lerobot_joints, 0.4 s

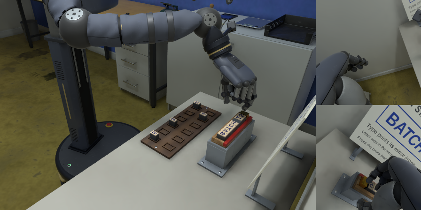R joints 62 35 -61 71 36 -69 51, 705 -283 114, 0 0 -100, 95 -30 0, 22, tips 15 21 124, 15 73 125, 6 44 74, -10 41 65, -22 40 58. L joints 88 18 -72 102 54 -101 74, 545 4 316, 0 0 -100, -100 0 0, 96, tips 15 12 123, 21 -106 124, 4 -106 125, -13 -107 122, -28 -104 102. Torso joints 721. Base. Camera 748 -896 481, -34 77 -54, 91 40 0
{"right_j1.pos": 61.9, "right_j2.pos": 35.3, "right_j3.pos": -60.6, "right_j4.pos": 71.4, "right_j5.pos": 36.3, "right_j6.pos": -68.8, "right_j7.pos": 51.5, "right_grip.pos": 23, "right_thumb_x.pos": 15.5, "right_thumb_y.pos": 21.3, "right_thumb_z.pos": 124.2, "right_index_x.pos": 15.4, "right_index_y.pos": 72.8, "right_index_z.pos": 125.0, "right_middle_x.pos": 6.2, "right_middle_y.pos": 43.7, "right_middle_z.pos": 74.2, "right_ring_x.pos": -9.9, "right_ring_y.pos": 40.6, "right_ring_z.pos": 65.1, "right_little_x.pos": -21.6, "right_little_y.pos": 39.8, "right_little_z.pos": 58.5, "left_j1.pos": 87.8, "left_j2.pos": 18.2, "left_j3.pos": -71.5, "left_j4.pos": 102.2, "left_j5.pos": 54.3, "left_j6.pos": -100.7, "left_j7.pos": 74.5, "left_grip.pos": 100, "left_thumb_x.pos": 15.1, "left_thumb_y.pos": 12.0, "left_thumb_z.pos": 123.1, "left_index_x.pos": 21.1, "left_index_y.pos": -105.7, "left_index_z.pos": 124.2, "left_middle_x.pos": 4.0, "left_middle_y.pos": -106.2, "left_middle_z.pos": 125.3, "left_ring_x.pos": -12.5, "left_ring_y.pos": -106.9, "left_ring_z.pos": 121.6, "left_little_x.pos": -28.1, "left_little_y.pos": -104.4, "left_little_z.pos": 102.2, "t1.pos": 720.7, "forward.pos": 0.0, "left.pos": 0.0, "turn_left.pos": 0.0}

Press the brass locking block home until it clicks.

{"right_j1.pos": 61.3, "right_j2.pos": 34.8, "right_j3.pos": -60.7, "right_j4.pos": 70.1, "right_j5.pos": 35.9, "right_j6.pos": -67.6, "right_j7.pos": 51.3, "right_grip.pos": 23, "right_thumb_x.pos": 15.6, "right_thumb_y.pos": 21.2, "right_thumb_z.pos": 124.2, "right_index_x.pos": 15.4, "right_index_y.pos": 73.4, "right_index_z.pos": 124.9, "right_middle_x.pos": 6.1, "right_middle_y.pos": 43.8, "right_middle_z.pos": 74.4, "right_ring_x.pos": -9.9, "right_ring_y.pos": 40.4, "right_ring_z.pos": 66.3, "right_little_x.pos": -21.4, "right_little_y.pos": 38.8, "right_little_z.pos": 59.6, "left_j1.pos": 87.8, "left_j2.pos": 18.2, "left_j3.pos": -71.5, "left_j4.pos": 102.2, "left_j5.pos": 54.3, "left_j6.pos": -100.7, "left_j7.pos": 74.4, "left_grip.pos": 100, "left_thumb_x.pos": 15.1, "left_thumb_y.pos": 12.0, "left_thumb_z.pos": 123.1, "left_index_x.pos": 21.1, "left_index_y.pos": -105.7, "left_index_z.pos": 124.2, "left_middle_x.pos": 4.0, "left_middle_y.pos": -106.2, "left_middle_z.pos": 125.3, "left_ring_x.pos": -12.5, "left_ring_y.pos": -106.9, "left_ring_z.pos": 121.6, "left_little_x.pos": -28.1, "left_little_y.pos": -104.4, "left_little_z.pos": 102.2, "t1.pos": 720.7, "forward.pos": 0.0, "left.pos": 0.0, "turn_left.pos": 0.0}
